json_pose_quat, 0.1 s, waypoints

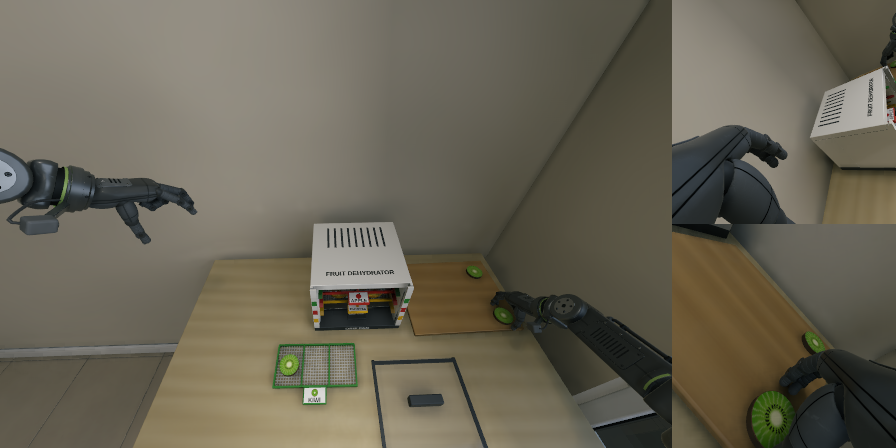R 477 -526 29, 0 0 -100, 99 17 0, 67, tips 13 0 105, 20 79 105, 5 79 105, -8 34 55, -18 33 50. L 482 295 422, 14 -15 -98, -68 70 -21, 77, tips 13 6 104, 20 -84 105, 5 -84 105, -8 -33 55, -18 -33 50. Base. Camera 137 -3 718, 74 -3 -67, -4 -100 0
{"right": {"position": [0.477, -0.526, 0.029], "rotation": [0.002, -0.645, -0.765, -0.001], "gripper": 0.067, "thumb": [0.013, 0.000, 0.105], "index": [0.020, 0.079, 0.105], "middle": [0.005, 0.079, 0.105], "ring": [-0.008, 0.034, 0.055], "little": [-0.018, 0.033, 0.050]}, "left": {"position": [0.482, 0.295, 0.422], "rotation": [0.038, -0.371, 0.922, -0.098], "gripper": 0.077, "thumb": [0.013, 0.006, 0.104], "index": [0.020, -0.084, 0.105], "middle": [0.005, -0.084, 0.105], "ring": [-0.008, -0.033, 0.055], "little": [-0.018, -0.033, 0.050]}, "base": [0.000, 0.000, 0.000]}

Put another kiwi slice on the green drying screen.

{"right": {"position": [0.477, -0.526, 0.025], "rotation": [-0.001, -0.641, -0.768, 0.000], "gripper": 0.066, "index": [0.020, 0.080, 0.105]}, "left": {"rotation": [0.038, -0.372, 0.922, -0.099], "gripper": 0.078, "ring": [-0.008, -0.034, 0.055]}}
